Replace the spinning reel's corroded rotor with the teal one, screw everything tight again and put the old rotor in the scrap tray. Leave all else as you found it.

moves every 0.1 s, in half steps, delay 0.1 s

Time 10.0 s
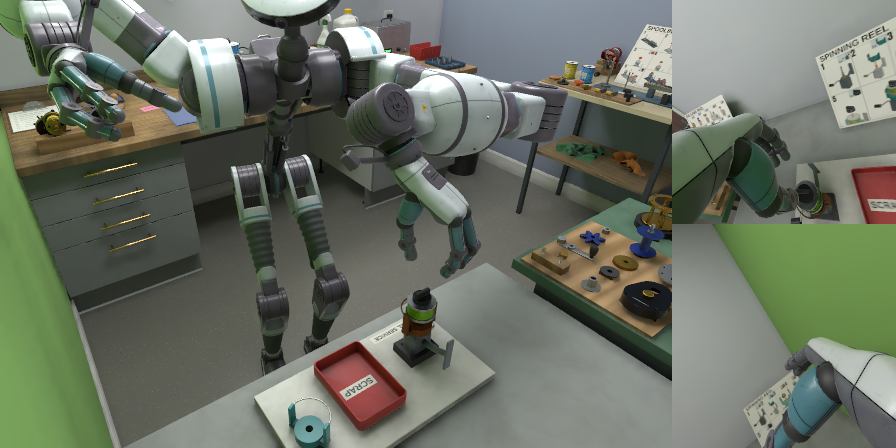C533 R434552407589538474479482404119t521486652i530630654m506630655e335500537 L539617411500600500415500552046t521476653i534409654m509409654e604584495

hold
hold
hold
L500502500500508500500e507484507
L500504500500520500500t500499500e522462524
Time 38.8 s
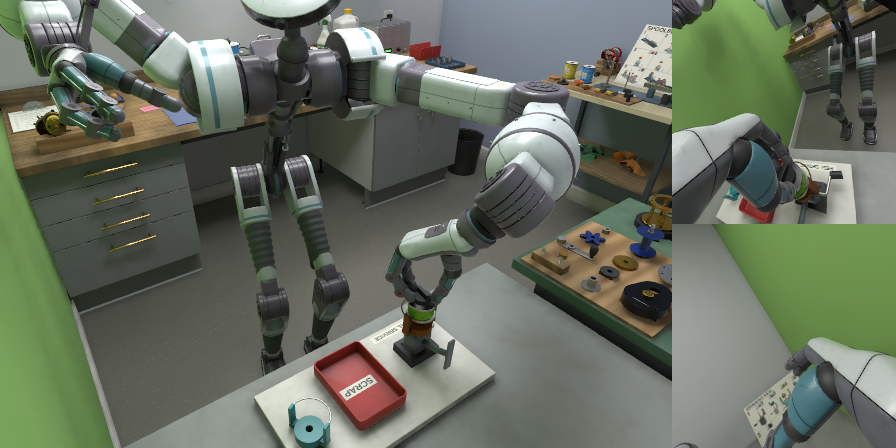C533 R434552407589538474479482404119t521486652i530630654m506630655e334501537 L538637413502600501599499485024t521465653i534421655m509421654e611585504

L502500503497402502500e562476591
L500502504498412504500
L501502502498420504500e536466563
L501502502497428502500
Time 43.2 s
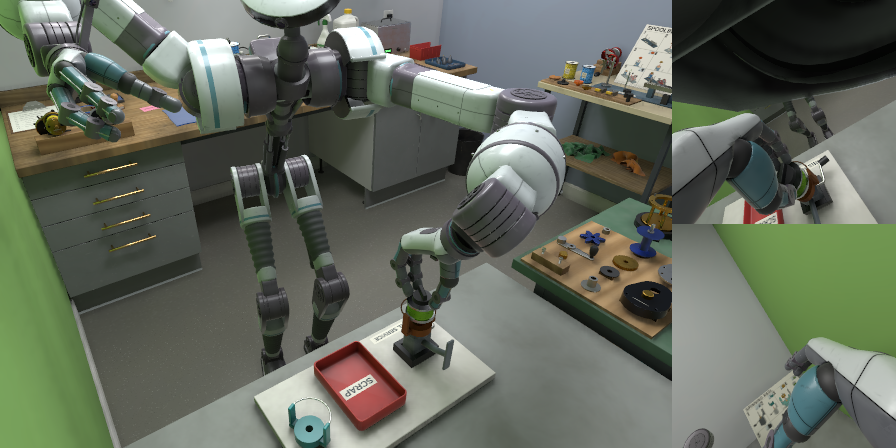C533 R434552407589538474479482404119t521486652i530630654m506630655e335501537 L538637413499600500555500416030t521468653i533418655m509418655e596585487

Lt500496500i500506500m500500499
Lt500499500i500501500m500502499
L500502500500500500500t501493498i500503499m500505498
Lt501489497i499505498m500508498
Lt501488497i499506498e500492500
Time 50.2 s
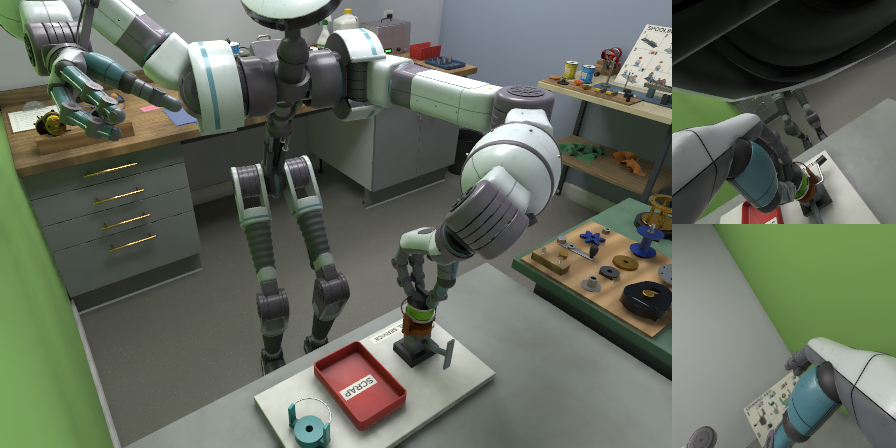C533 R434552407589538474479481404119t521486652i530630654m506630655e334502537 L538637413500600500554500416025t522465653i534420655m509420654e595584487

L502502499500470500500t501488497
L503502501500446500500t502486497i499508498m499506498e538502535
L501502502500416500500t502484496i499509498m499507498
L503502501498394501500e578500581
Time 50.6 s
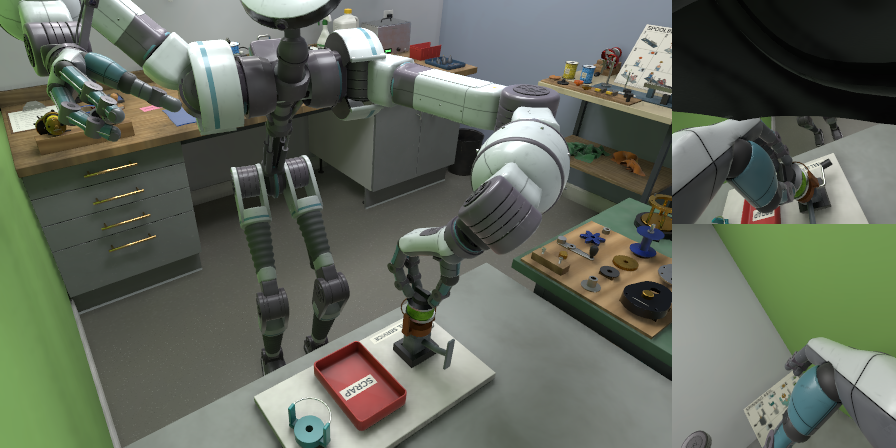C533 R434552407589538474479481404119t521486652i530630654m506630655e334501537 L538637413501600501582499443024t521465653i534421655m509420654e603585493

L504502502498388501500
L502500503498390504500t503485496e577486599
Re501500502 L501502502498400504500
L501502502497410502500
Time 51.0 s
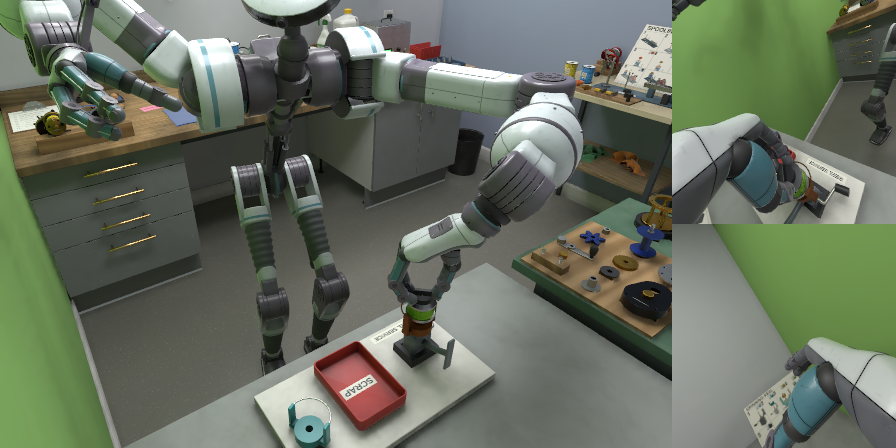C533 R434552407589538474479481404119t521486652i530630654m506630655e334501537 L538637413501600501598499519024t520465653i534421655m508420654e617581512

L499502503497418502500e538462566
L501500502497426502500
L501502502498434501500
L499502503498436501500e509458527
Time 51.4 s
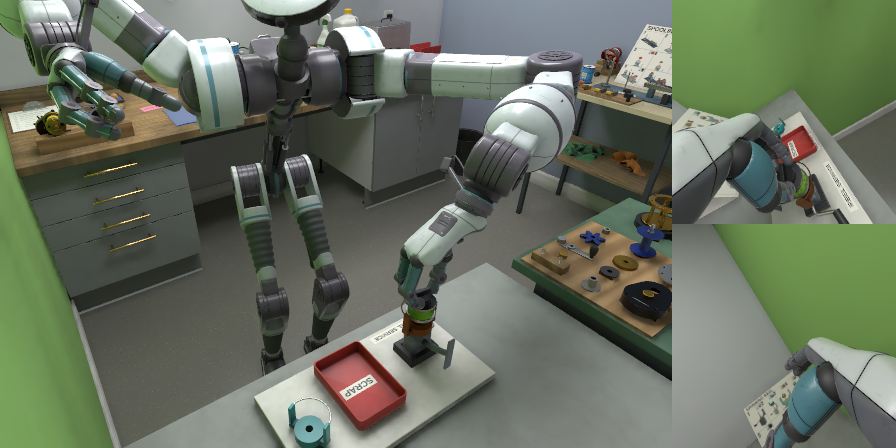C533 R434552407589538474479481404119t521486652i530630654m506630655e334500537 L538637413500600501573499568024t520465653i534421655m508420654e622573522

Re499506503 L499502503498436501500
L498502501497438499500t504485497i498509497e501476509
L498502501499438498500e502512499
Re498504501 L500502500499436498500e501546490
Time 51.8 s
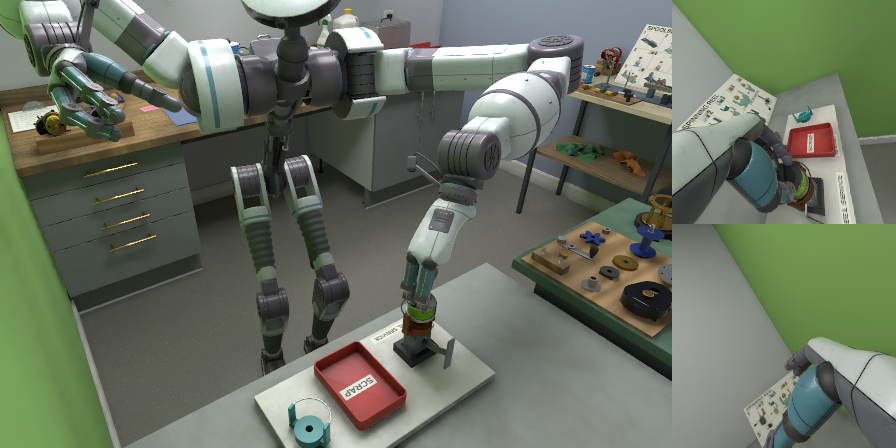C533 R434552407589538474479481404119t521486652i530630654m506630655e334501537 L538637414499600501534500594024t521465653i534421655m508420654e623569524

L500502500499428498500e494564475
L500502500499418498500
L498502501501410497500
L496502500501402497500
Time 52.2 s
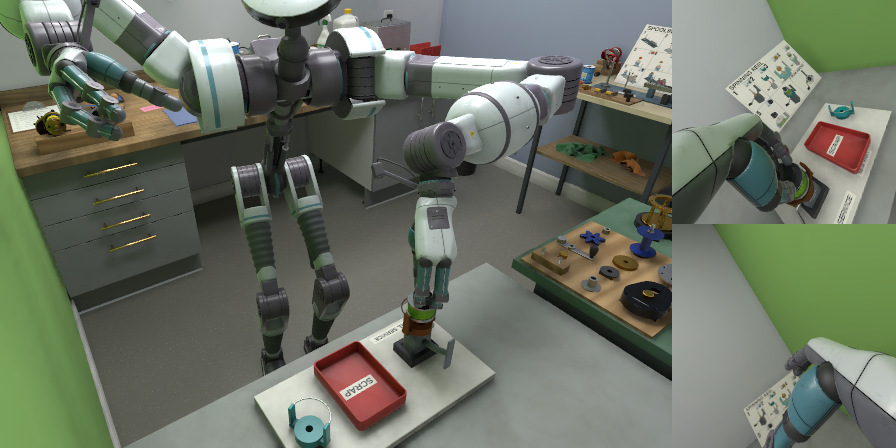C533 R434552407589538474479481404119t521486652i530630654m506630655e334501537 L538637414498600500476499597024t521465653i534420655m508420654e620577516

L495502499501398497500t502489497i499507498m500505498e440490413
L496502498500414496500t501496499i500502499m500502499
L497502499501434495500t500501500i500499500m500499500
L498502501502460496500
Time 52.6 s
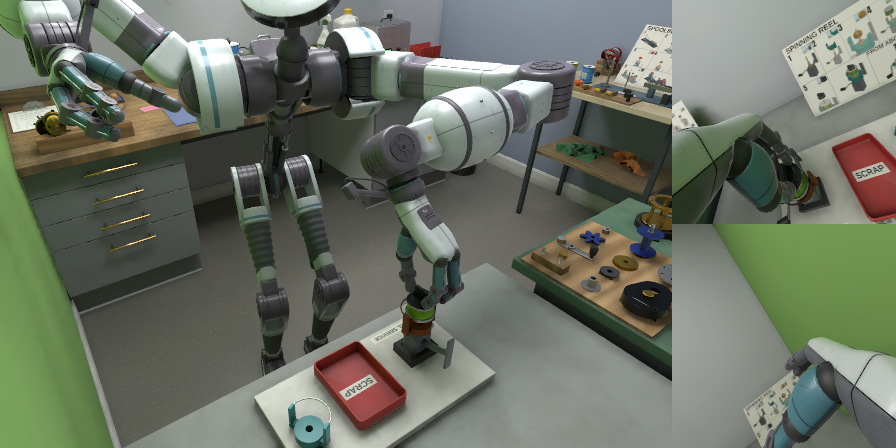C533 R434552407589538474479482404119t521486652i530630654m506630655e334501537 L537637413498600499423499564026t521466653i534419654m508419654e609577502

Lt500501500i500499500m500499500
L500500500501516497500i500499500
L501500502502544499500t501503500i500497500m500497500e528492534
L501500502500572500500t501506500i499494500m500494500
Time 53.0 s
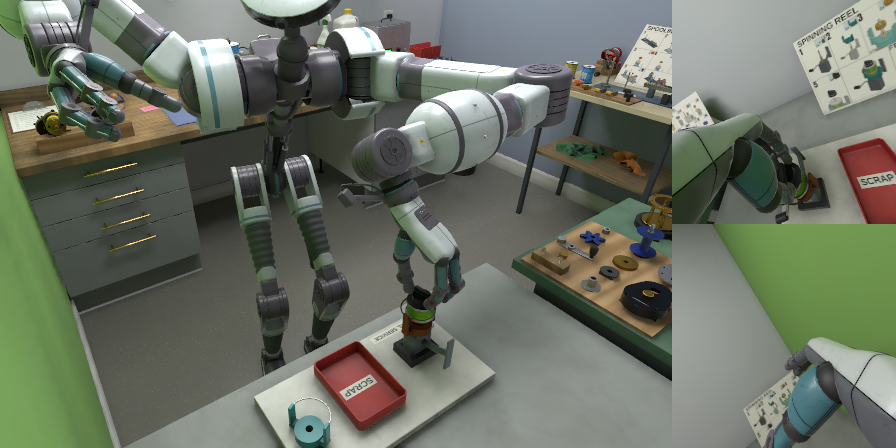C533 R434552407589538474479482404119t521486652i530630654m506630655e334501537 L537637413500600501429500571029t521467653i534417655m508417654e610576503

L501500502498592501500t500505500i499494500m500493500e557502578
L504498502498598501500t500502500i499496500
L504496502499596503500i500499500m501500500e546496575
Re504496500 L503498501499586503500i500501500
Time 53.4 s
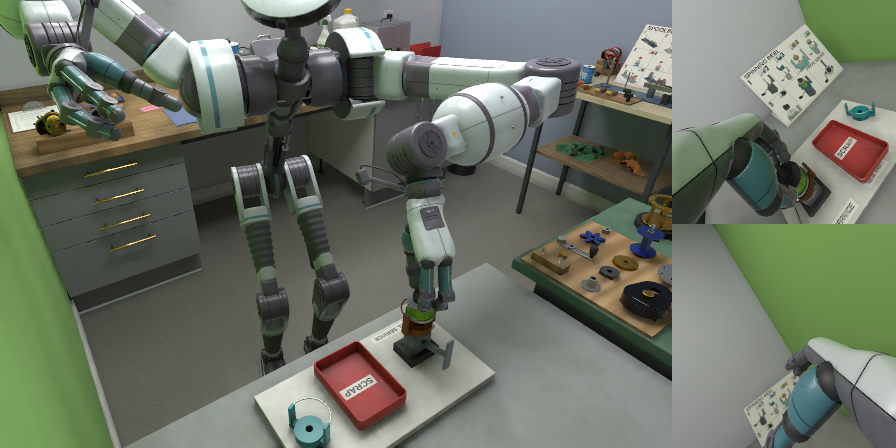C533 R434551407589538474479481404119t521486652i530630654m506630655e334501537 L537638414501600501491499600040t522471653i533412655m509411654e621576518

L503498498498578504500e525494545
Re499506503 L502504499499574505500e514472531
L502494496499570505500m500500501e506470517
L503494498499566503500
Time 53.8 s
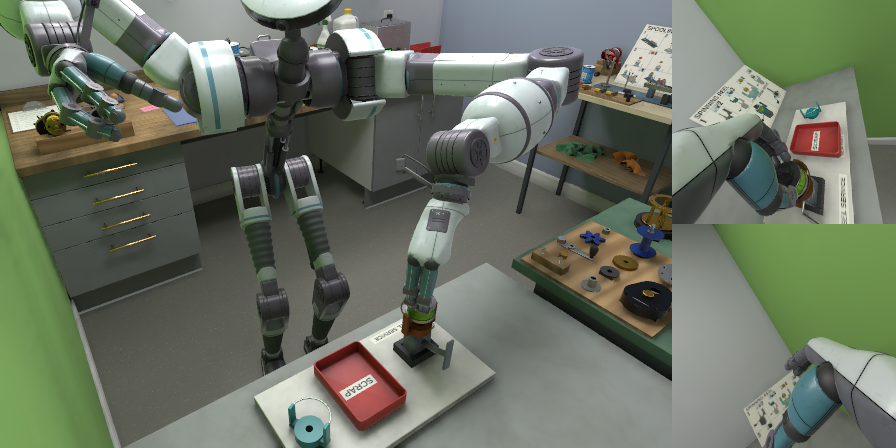C533 R434551407589538473479481404119t521486652i530630654m506630655e334501537 L538637414501600500545500589038t522471653i533413655m509413654e623572524

L502502499501564502500
L501502497502566503500
L501500497502570503500e489538474
Re498506501 L501500497501572502500
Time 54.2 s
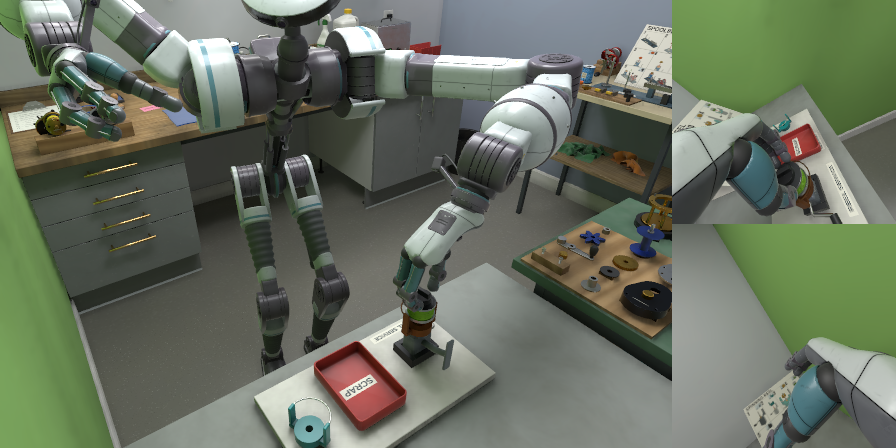C533 R434552407589538474479482404119t521486652i530630654m506630655e335500537 L538637413500600500582500557038t522471653i533413655m509413655e622579521

L501498497501578502500
L500502500503588501500e460534435
L500496496501596502500
L498500497502602499500e433512410
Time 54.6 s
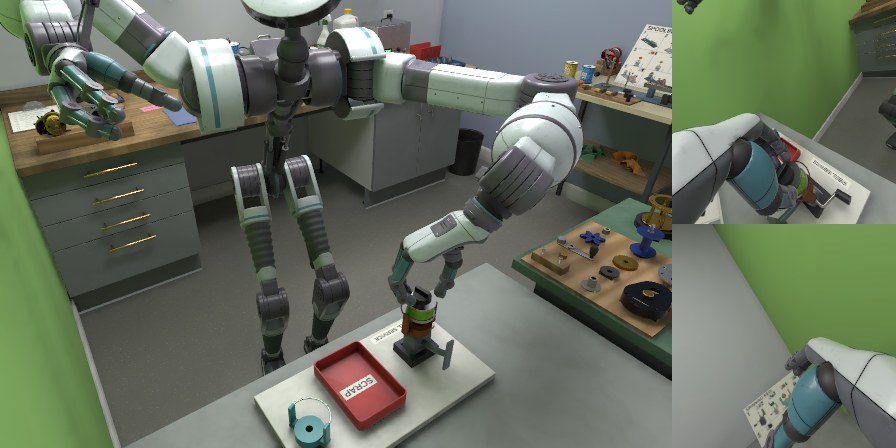C533 R434552407589538473479481404119t521486652i530630654m506630655e335501537 L539637413499600499600501497038t522471653i533413655m509413655e615586508

L496502498502604499500
L496498498502606499500e420496411
L496498498503596498500t500497500i500503500m500504500
L496496498502576496500t500496500i500505500m500505500
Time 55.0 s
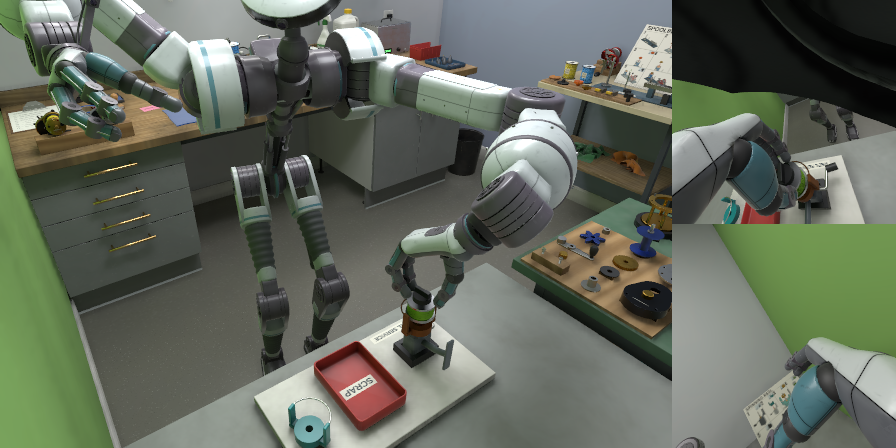C533 R434552407589538473479481404119t521486652i530630654m506630655e335501537 L538637413498600499571501430037t522471653i533413655m509414655e600587491

L497500499502550496500t500496500i500505500m500505500e459490464
Lt500496500i500505500m500505500
L500498500501506497500t500496500i500505500m500505500
Lt499501500i500506500m500501500
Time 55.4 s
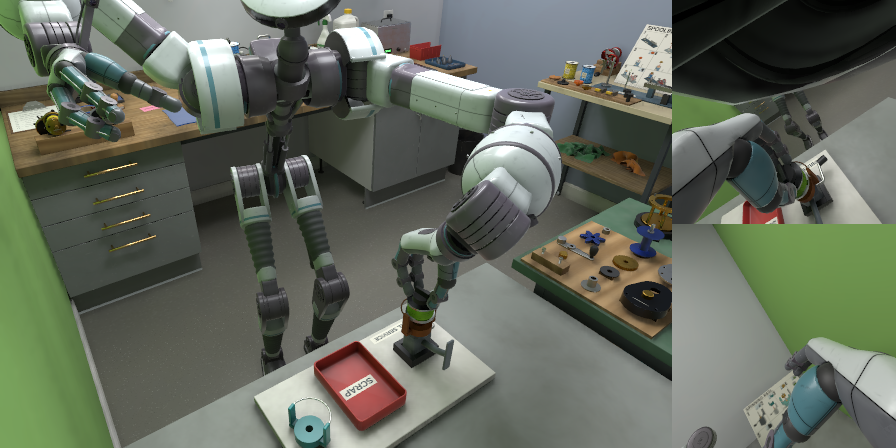C533 R434552407589538474479482404119t521486652i530630654m506630655e334501537 L538637413499600500554500416028t522467653i533419655m509419655e595586487

Lt500498499i500502499m500502499
L500500500500498500500t500491498i500503499m499504498
L500500500500496500500t501486497i499503498m499505498
L503500501500484500500t501488497i499504498
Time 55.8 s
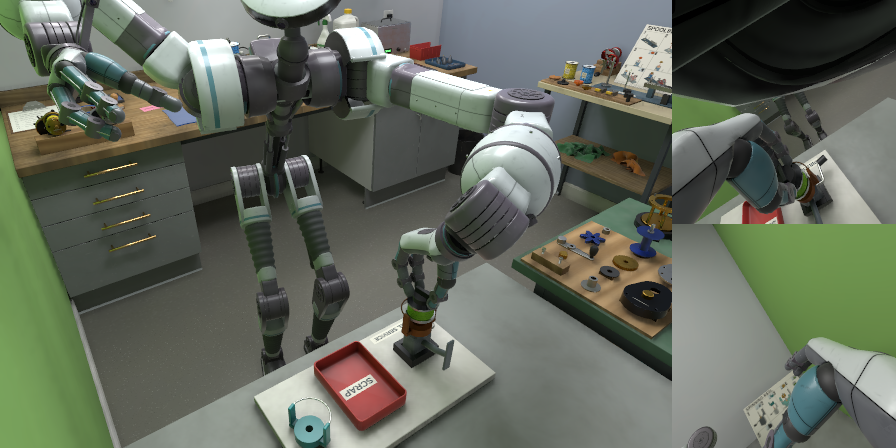C533 R434552407589538474479482404119t521486652i530630654m506630655e334501537 L538637413500600500555500416026t521466653i534420655m509420655e595586487

L501500502500462500500t501489498i499506499m500506498
L501500502500436500500t501489498i499507499m500507498e545502543
Re500500500 L502498503500410500500t501487497m500508497
L504500502500392500500t501485496i499508498e579500583
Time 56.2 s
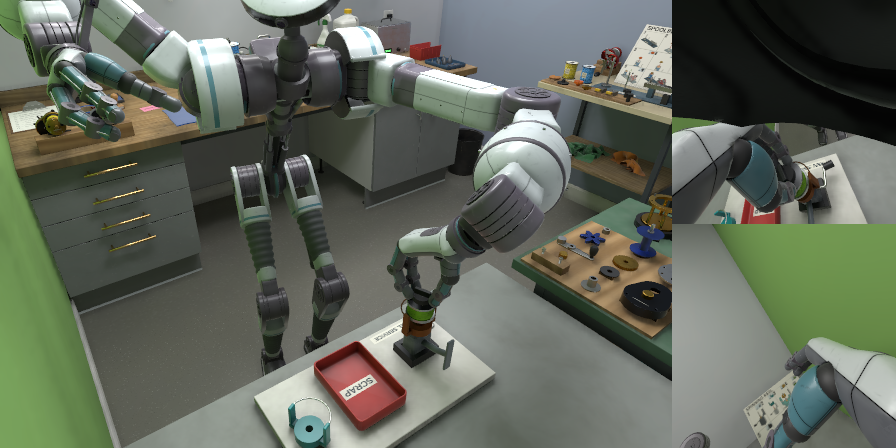C533 R434552407589538474479481404119t521486652i530630654m506630655e334501537 L538637413501600500586499448025t521466653i533421655m509420655e604586495

L502500503499386503500t502484496m500508497
L502498503498392504500e574486598
L502500503498404504500
L501500502497412502500
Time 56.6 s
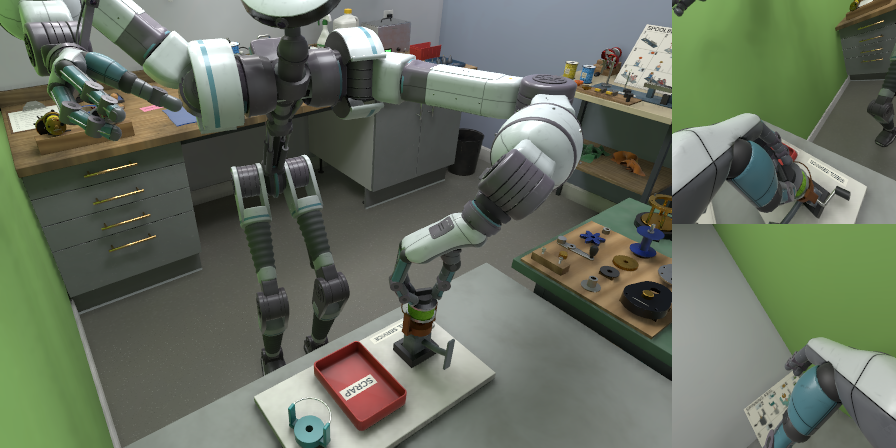C533 R434551407589538474479481404119t521486652i530630654m506630655e334500537 L538637413501600501597499524025t522466653i534421655m509420654e618583513

L499500503497420502500e534462559
Re499506503 L499500503497428502500
L499500503498434501500
L498500501498436501500
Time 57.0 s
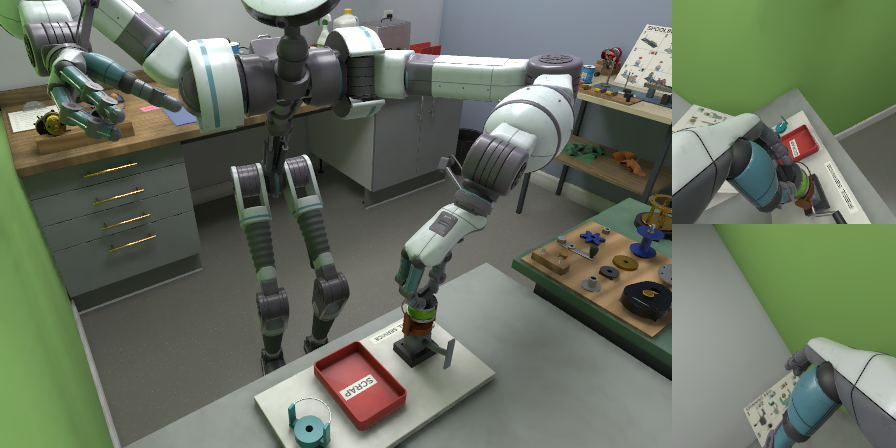C533 R434552407589538474479482404119t521486652i530630654m506630655e334501537 L538637413500600501570499571025t522466653i534421655m509420654e623575522

L498500501498436501500
L498500501497436499500e503490505
L499500503499434498500e501528497
L497500502499430498500e496560482
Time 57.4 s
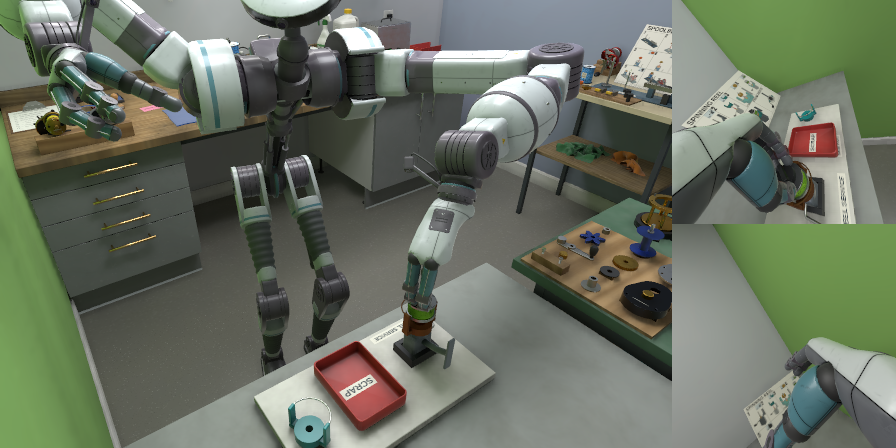C533 R434552407589538474479481404119t521486652i530630654m506630655e334501537 L538637414499600501529500596024t522465653i534421655m509420654e624574524

Re500500500 L498500501499422498500e486558466
L497502499499414498500
L497500499501406497500
L496500500501398497500e443492415
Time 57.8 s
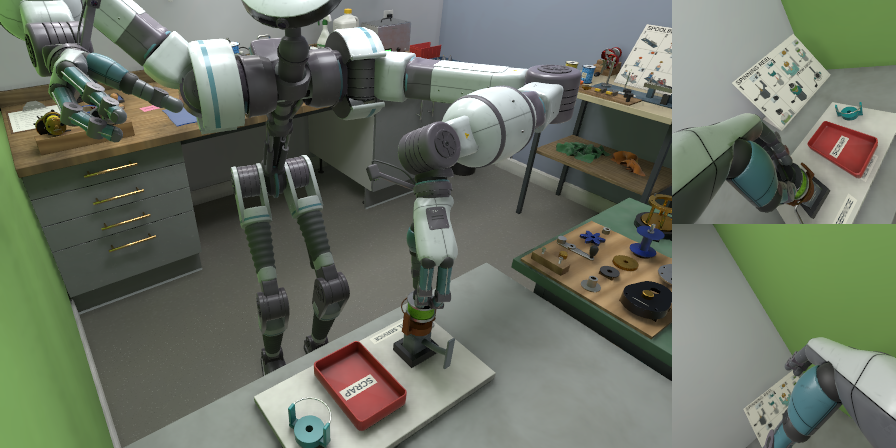C533 R434552407589538474479481404119t521486652i530630654m506630655e334501537 L538637414498600500467499595024t522466653i534421655m509420654e619581514

L497500499500406496500t501492498i499504499m500504499
L497500499501424495500t500499500i500500501m500501500e445490428
L497500499502448496500t500501500i500499500m500499500
L497500499502472496500
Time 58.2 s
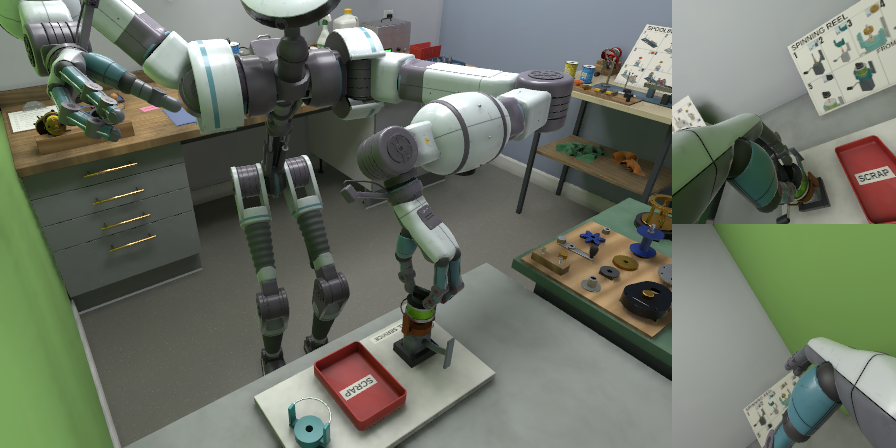C533 R434552407589538474479482404119t521486652i530630654m506630655e334501537 L537637413499600499422499562027t521467653i534420656m509419655e609580501

L498500501501500497500t500501499i500499499m500499499
L499500503502528499500t501501500i500499500
L501500502502558499500t501505500i500495500m500495500e537498545
L503500501500584500500t500505500i500492499m500493500e555500572
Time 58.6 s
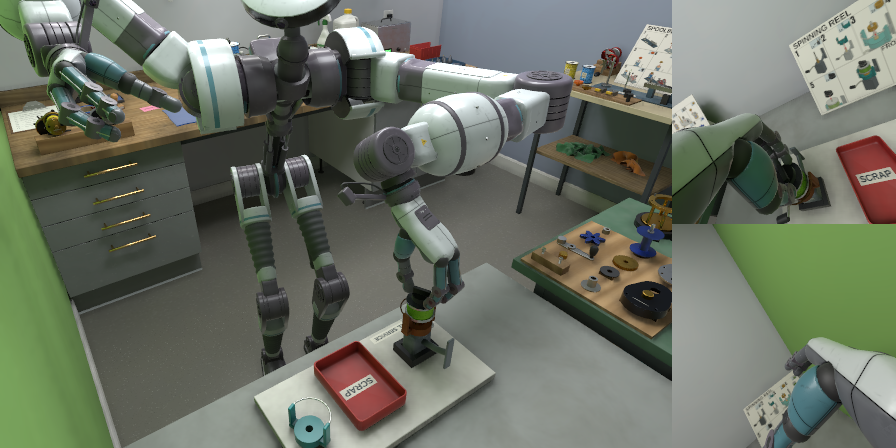C533 R434552407589538474479482404119t521486652i530630654m506630655e334501537 L537637413500600501434500575031t522469653i534417655m509417654e612580504

L504500502498598501500t500503500i500494499m500493500
L504498502499602503500i500498500m500497500e553496583
L503498501499596503500m500501500e538458570
Re504494500 L502498499498582504500e523436554
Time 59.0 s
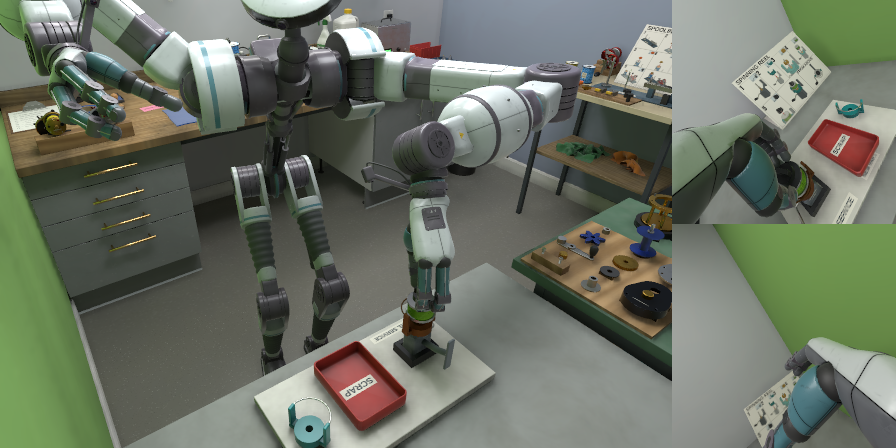C533 R434551407589538474479481404119t521486652i530630654m506630655e334500537 L538637414502600501501499600040t522472653i534412655m509411654e621577519

L502498499499570505500e511434538
L503500501500566504500e506466522
L503494498500564504500
Re502500499 L502502499500564504500e503520501
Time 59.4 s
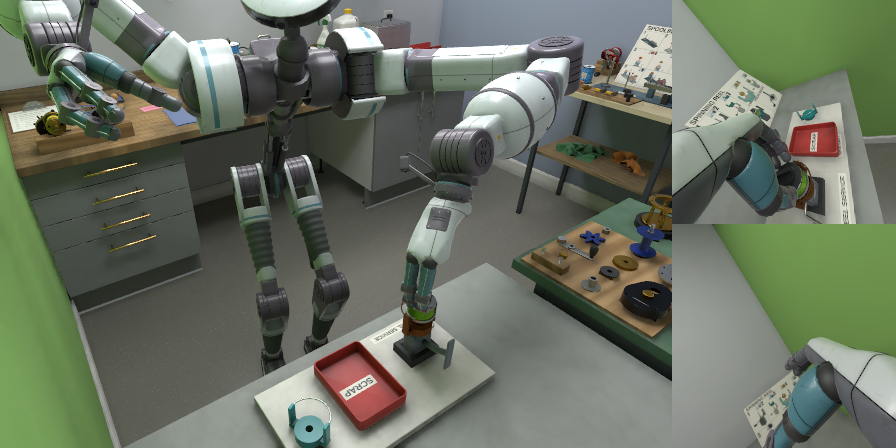C533 R434552407589538474479481404119t521486652i530630654m506630655e335501537 L538637414501600500549499587039t522472653i534413655m509413654e623569524

L503502498500564504500e500522488
L501500497499566503500
L499498498501568502500
L499500498503570501500e480544456
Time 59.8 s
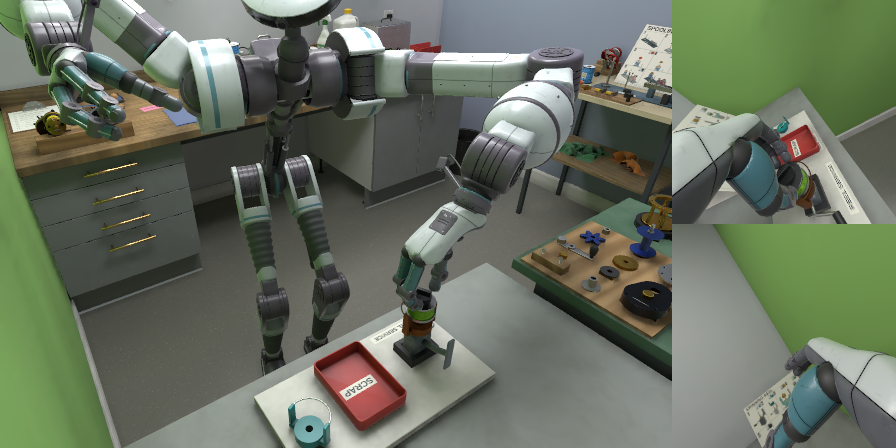C533 R434552407589538474479481404119t521486652i530630654m506630655e335500537 L538637413500600499584500554039t522472653i534413655m509413654e622576520

Re497504499 L501500497501580502500e468536444
L499500498501590502500
L498496497503598501500e442524416
L499506498503602498500e430516409
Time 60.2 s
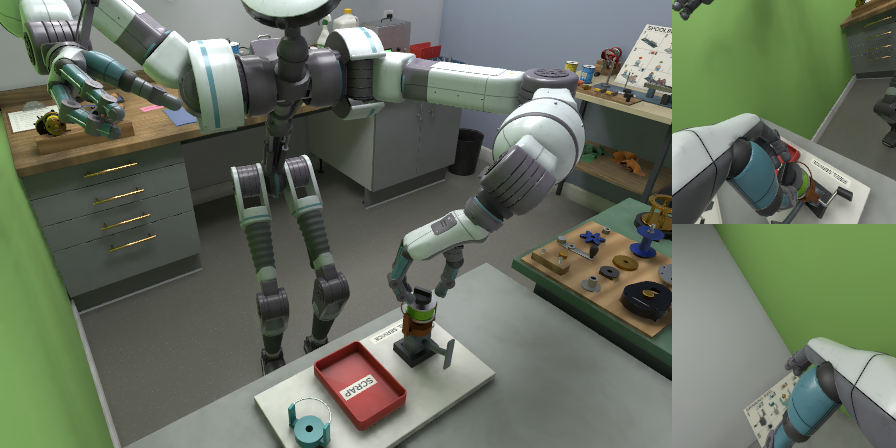C533 R434552407589538473479481404119t521486652i530630654m506630655e335501537 L538637413499600499600501492039t522472653i534413655m509413654e614583507

L497500495502606499500
L496500498502606499500i500501500e420498415
L496500500502590496500t500496500i500505500m500504500
L497498499502568496500
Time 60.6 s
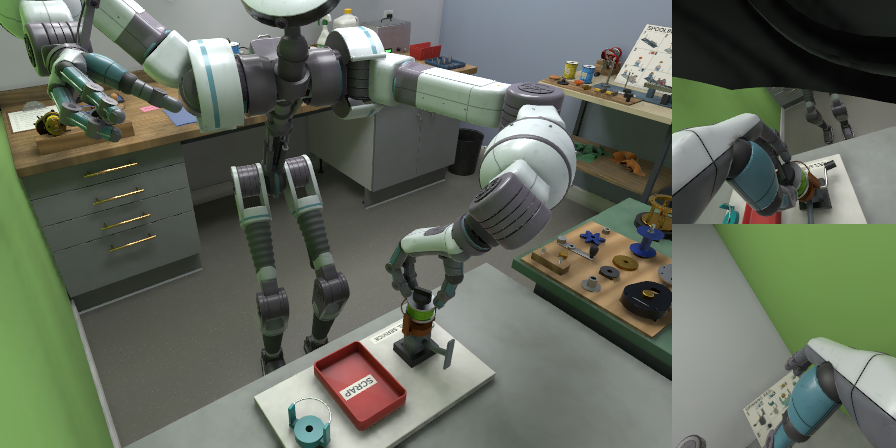C533 R434552407589538474479482404119t521486652i530630654m506630655e335500537 L538637413498600499568500427037t522471653i534414655m509414654e599584490

L497498499502542496500t500496500i500505500m500505500e465492470
Lt499496500i500506500m500505500
Lm500505500
Lt499501500i499500500m500505500
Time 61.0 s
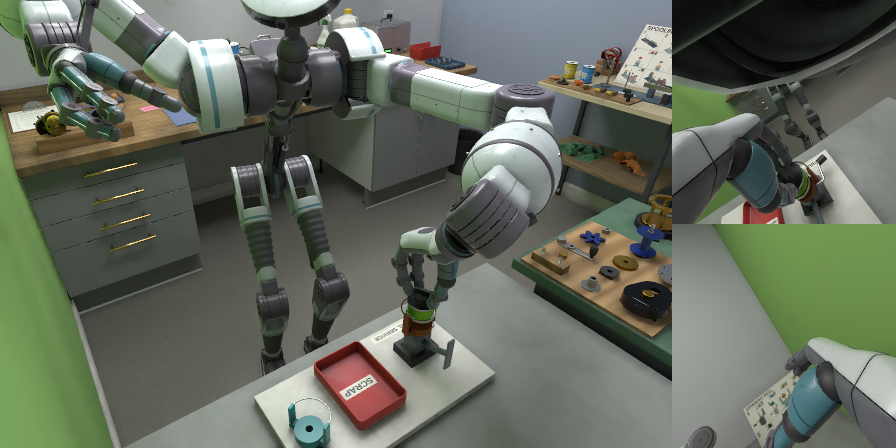C533 R434552407589538474479481404119t521486652i530630654m506630655e335501537 L538637413500600500554500416028t521468653i534420655m509419655e595583487

Lt500496499i499503499m500501499
Lt501488497i499505498m499503498
L502502499500496500500t502484497i499507498m499504498
L502500499500488500500t501489498i499506499m500504499
L501500502500470500500t501489498i499507499m500505499
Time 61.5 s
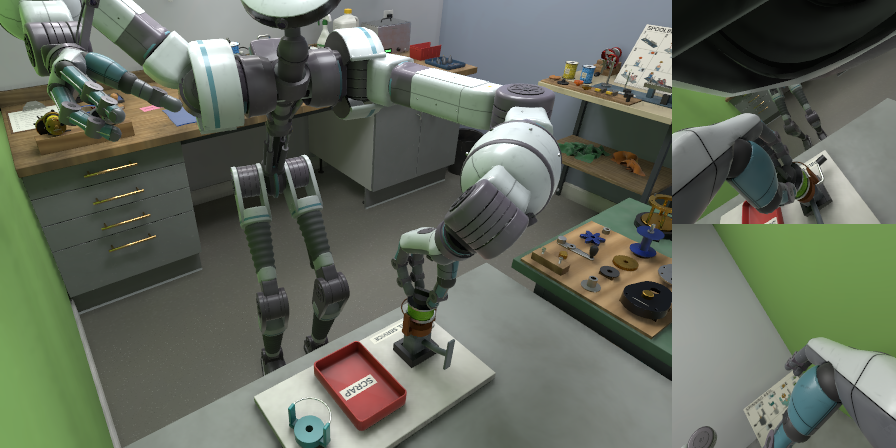C533 R434552407589538474479482404119t521486652i530630654m506630655e334501537 L538637413500600500556500417026t522466653i534420655m509420654e596583487

L501500502500446500500i499507498m500505498e538502535
L501500502500418500500i499508498m500506498
L503500501498396501500t503487497m500507498e578498581
L504500502499386503500t503485496i499508497m500507497
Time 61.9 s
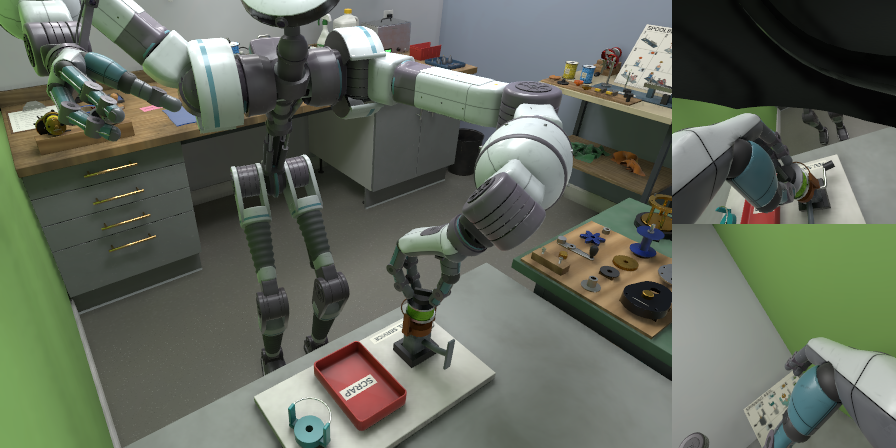C533 R434552407589538474479482404119t521486652i530630654m506630655e334501537 L538637413501600501588499452025t520466653i534421655m509420654e607583498

L502498503499388503500t503484496e578482600
L500498504498400504500
L501498502497412502500m499507498
L499498503497418502500e536462563
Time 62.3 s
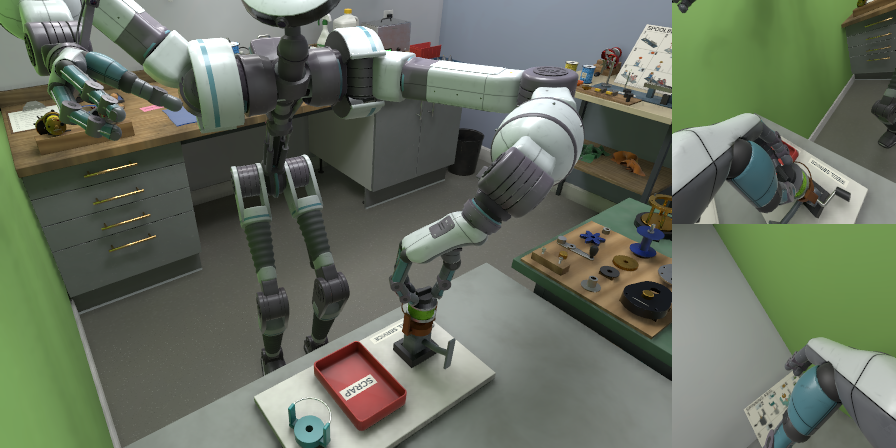C533 R434552407589538474479481404119t521486652i530630654m506630655e334500537 L538637413501600501596499527025t521466653i534421654m509420654e619579515

L498498501497426502500
L499498503497434502500e516454537
Re500498500 L498498501497438502500
L498498501498438501500e503452520
